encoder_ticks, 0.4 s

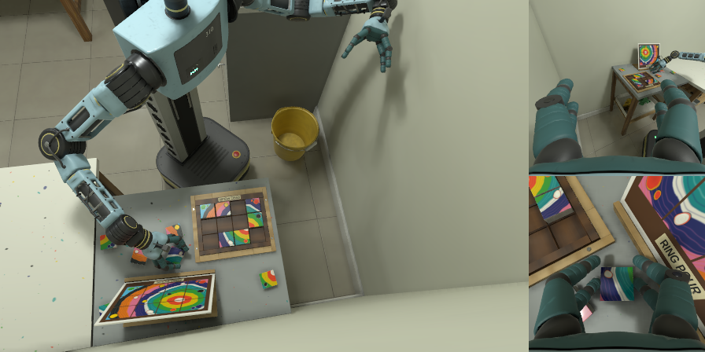R joints -46 48 35 104 81 -46 52, 385 -492 807, 61 17 -77, 27 -96 0, 42, tips 19 -29 131, 19 29 131, -19 31 131, -19 -32 131. L joints 33 49 5 81 -62 91 -144, 521 314 1130, 30 -93 -23, -94 -33 9, 112, tips 19 66 131, 19 -66 131, -19 -66 131, -19 66 131. Torso joints 694. Base. Camera 652 -490 1939, -17 33 -93, 80 59 6
1528,2591,2442,3233,2968,1519,2639,42,19,-29,131,19,29,131,-19,31,131,-19,-32,131,2423,2605,2104,2970,1339,3089,410,112,19,66,131,19,-66,131,-19,-66,131,-19,66,131,694,0,0,2048

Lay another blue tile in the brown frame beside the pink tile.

1479,2557,2518,3372,2946,1439,2684,42,19,-29,131,19,30,131,-19,26,130,-19,-26,131,2424,2605,2104,2970,1339,3089,412,112,19,66,131,19,-66,131,-19,-66,131,-19,66,131,693,0,0,2048
